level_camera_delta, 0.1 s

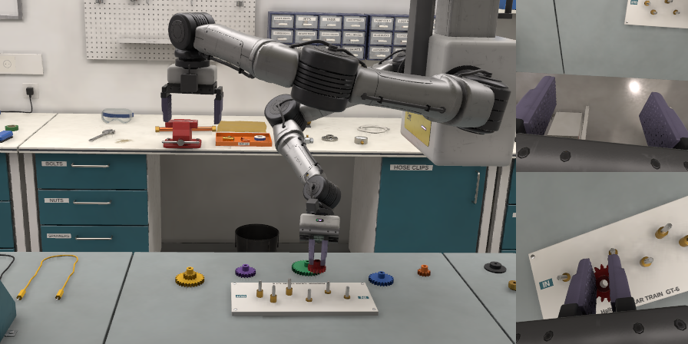R 158 640 1440, -9 72 -69, -99 0 13, 17. L -129 279 1334, 0 100 0, 100 0 -7, 94. Camera 746, 1 29 96, 100 -2 0

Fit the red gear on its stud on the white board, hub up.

R533502489500519500483 L500500500
